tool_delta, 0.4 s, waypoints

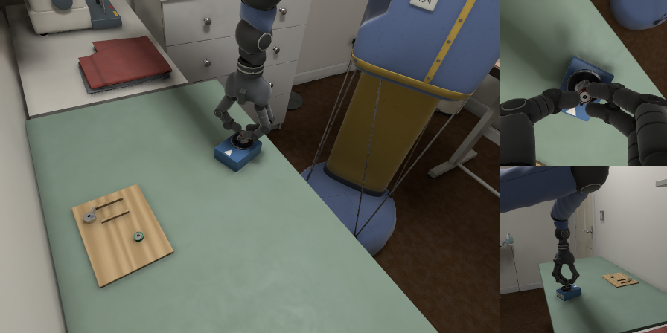R 39 557 655, 0 100 0, 96 0 -29, 7, tips 0 -16 159, 15 13 160, -15 13 160. Camera 1433, 8 72 69, 99 -10 0

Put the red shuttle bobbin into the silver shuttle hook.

R501500505501500500493t500505498i500496498m500497498
